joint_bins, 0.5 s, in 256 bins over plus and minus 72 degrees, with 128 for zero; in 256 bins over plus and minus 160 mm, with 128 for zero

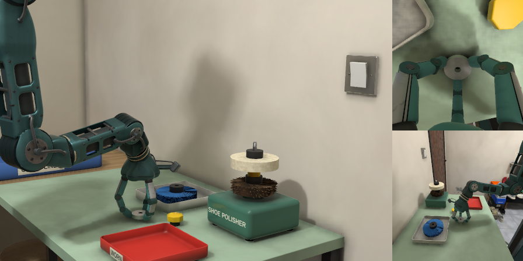R joints -37 -2 102 16 -64 154, 343 234 18, 0 0 -100, -49 -87 1, 40, tips 0 -28 152, 25 14 152, -25 15 152. Torso joints 746. Base. Camera 305 -1165 479, 13 98 -17, 99 -13 1

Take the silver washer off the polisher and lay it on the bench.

128 128 126 129 129 127 80 128 116 132 142 136 133 114 136 133 128 128 128 128
